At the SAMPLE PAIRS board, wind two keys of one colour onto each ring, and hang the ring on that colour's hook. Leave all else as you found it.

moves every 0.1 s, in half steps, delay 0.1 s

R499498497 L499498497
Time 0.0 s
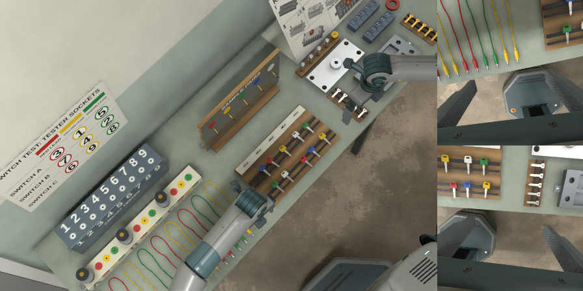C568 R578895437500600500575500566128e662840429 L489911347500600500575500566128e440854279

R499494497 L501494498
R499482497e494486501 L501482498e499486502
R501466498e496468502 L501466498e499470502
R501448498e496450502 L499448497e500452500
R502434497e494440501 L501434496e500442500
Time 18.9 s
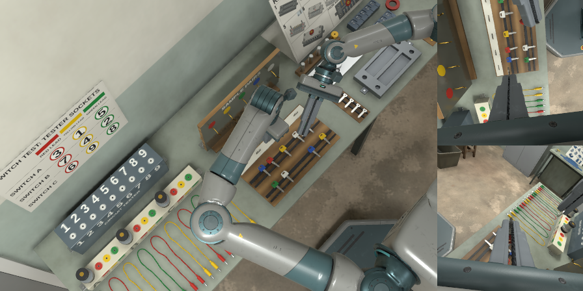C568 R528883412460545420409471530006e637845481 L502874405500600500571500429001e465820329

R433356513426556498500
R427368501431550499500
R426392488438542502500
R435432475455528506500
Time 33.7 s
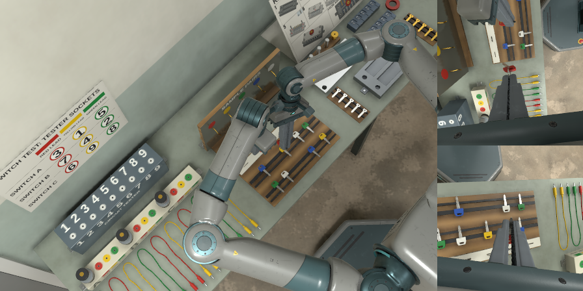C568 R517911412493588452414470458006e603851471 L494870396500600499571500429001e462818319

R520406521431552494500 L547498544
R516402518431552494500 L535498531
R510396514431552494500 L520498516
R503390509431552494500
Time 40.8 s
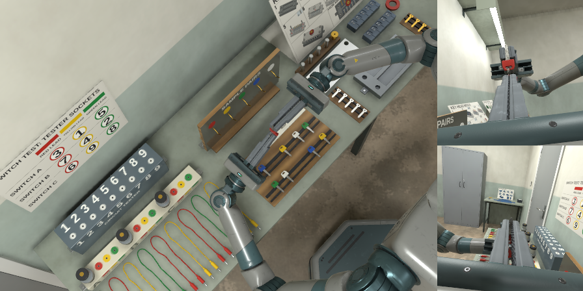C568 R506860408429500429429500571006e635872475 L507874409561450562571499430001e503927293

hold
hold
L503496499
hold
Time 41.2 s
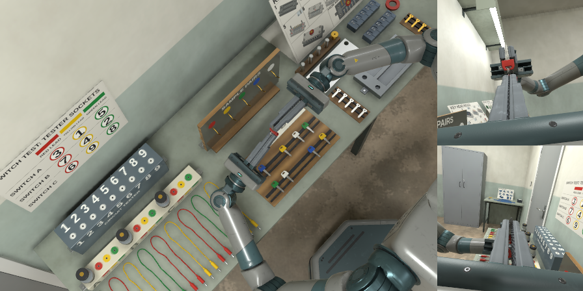C568 R506860408429500429429500571006e635872475 L507874409561450562571499430001e503927293

hold
L503498499
hold
hold
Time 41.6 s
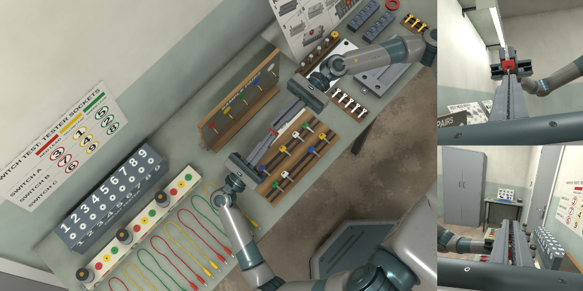C568 R506860408429500429429500571006e635872475 L507873409561450562571499430001e503927293

L502498497502500501515
hold
hold
hold
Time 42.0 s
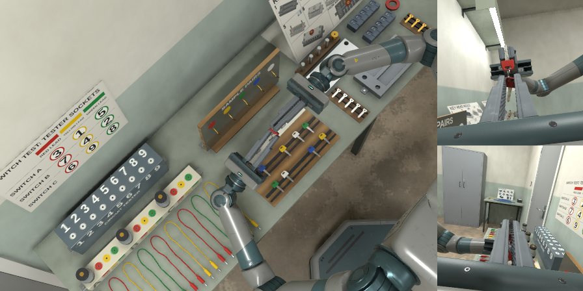C568 R506860408429500429429500571006e635872475 L507873409561450562571500430016e503927293

L501498498496500502500
L501500498489500509500
L499500497479500520500
L499500494469502532500
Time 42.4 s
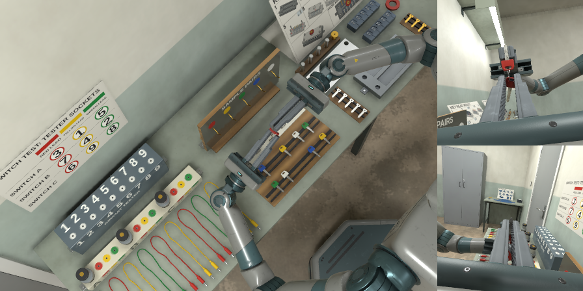C568 R506860408429500429429500571006e635872475 L507874409562452562571499430016e502926293

L497500493457500541500
L496500492450502548500
L494500491447500553500
L494500491445500557500e383346473
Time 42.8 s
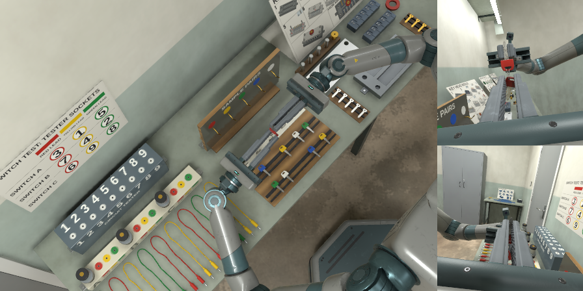C568 R506860408429500429429500571006e635872475 L507874409569479569571499429016e487914286

L494500491445500557500e393340490
L494498491443500555500e407342512
L494498491443500555500
L494496491442500557500
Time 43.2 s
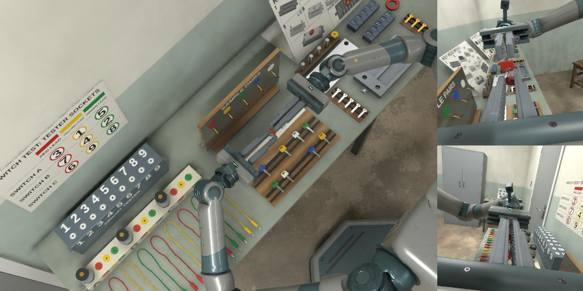C568 R506860408429500429429500571006e636872475 L506874408569523568570500429016e469889283

L494494491442500557500
L493492493442498557500
L495492494443498555500
L495490494445500557500
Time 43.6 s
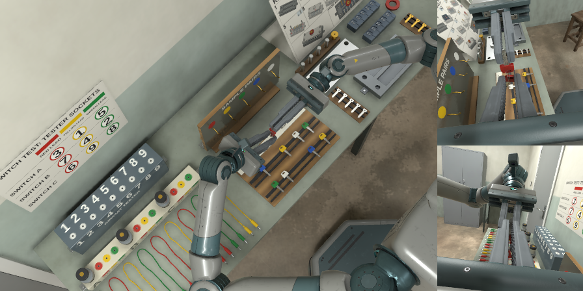C568 R506860408429500429429500571006e636872475 L505874407556563554570499429016e460866293

L496490495445500557500
L496488495443500558500
Re496502499 L499488494446500555500e525382633
L501488496448500552500e533378619
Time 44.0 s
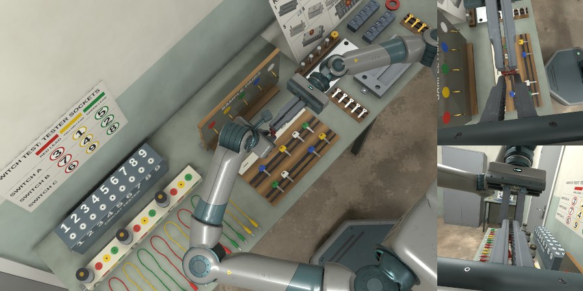C568 R506860408429500429429500571006e636872475 L504873406530590530571500429016e459847312

L501488496456500543500e535380594
L501490496466500532500e533392569
L501492496478500521500e526424544
R501498496 Le514460522
